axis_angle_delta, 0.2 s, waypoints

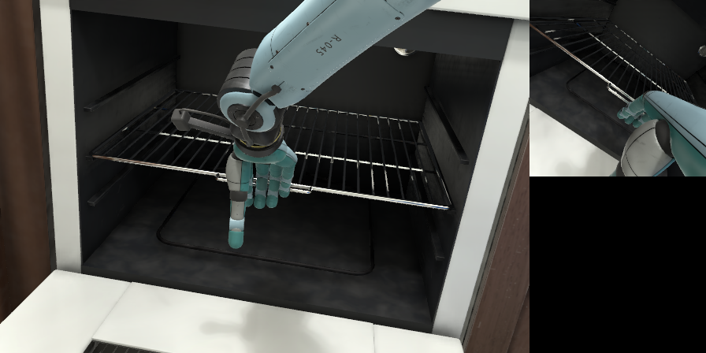R 148 -858 488, 0 0 -100, -70 -71 0, 114, tips 18 -13 147, 25 124 148, 5 125 149, -15 125 145, -33 123 122. Camera 599 -251 879, -57 -72 -39, -80 59 9

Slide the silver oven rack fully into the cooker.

position: -0.8 -0.7 0.0; rotation: -0.42 0.52 0.74 0.1; thumb: 0.0 0.0 0.0; index: 0.0 0.0 0.0; middle: -0.1 0.5 -0.1; ring: 0.0 0.0 0.0
